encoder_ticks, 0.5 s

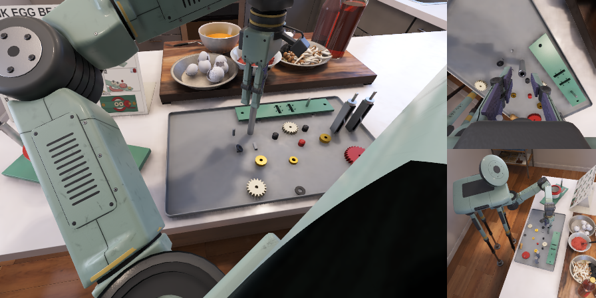R joints -1 117 71 99 60 104 55, 474 -369 140, 0 1 -100, 32 -95 -1, 36. Torso joints 611. Base. Head -40 50. Camera 214 -50 421, 49 -41 -77, -64 -76 0
2041,3379,2852,3171,2725,3227,2672,36,611,0,0,2048,1592,2622

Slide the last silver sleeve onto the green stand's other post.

2046,3378,2855,3171,2728,3220,2669,36,611,0,0,2048,1592,2622
